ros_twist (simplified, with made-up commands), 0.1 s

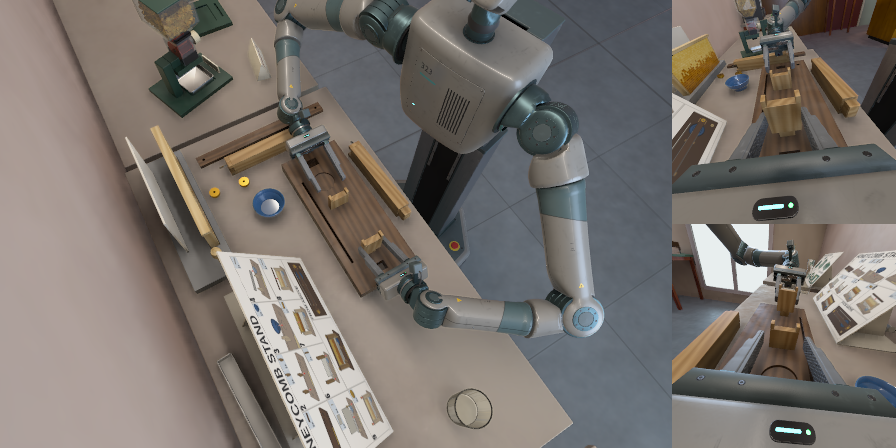R 361 -149 90, 25 93 -26, 96 -26 -1, 73. L 425 84 96, -24 -87 -42, -97 26 0, 60. Base. Camera 819 313 1178, -31 -29 -91, -70 71 1

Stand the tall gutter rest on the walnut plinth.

right_twist: {linear: {x: 0.000, y: 0.000, z: 0.000}, angular: {x: 0.00, y: 0.00, z: 0.00}}
right_gripper: {position: 0.073}
left_twist: {linear: {x: -0.004, y: -0.004, z: -0.030}, angular: {x: 0.00, y: 0.00, z: 0.00}}
left_gripper: {position: 0.050}
cmd_vel: {linear: {x: 0.000, y: 0.000}, angular: {z: 0.00}}
